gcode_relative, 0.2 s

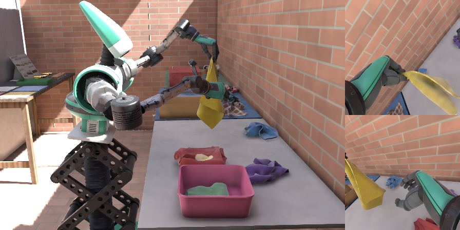R 534 -72 278, 5 79 -61, 99 5 14, 40, tips 15 19 124, 21 74 125, 4 75 125, -13 75 122, -28 77 109. L 552 174 409, 29 8 -95, -92 31 -25, 0, tips 15 -44 125, 22 -54 127, 3 -48 125, -12 -47 122, -28 -49 109. Base. Camera 348 -1544 600, 0 96 -27, 100 0 -2

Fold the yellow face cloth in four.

T1 G91 G1 X-0.1 Y12.8 Z-2.0 A0.8 B-0.3 C-3.0 S40.3
T2 G91 G1 X1.6 Y3.4 Z-0.3 A0.3 B-0.2 C3.9 S0.0
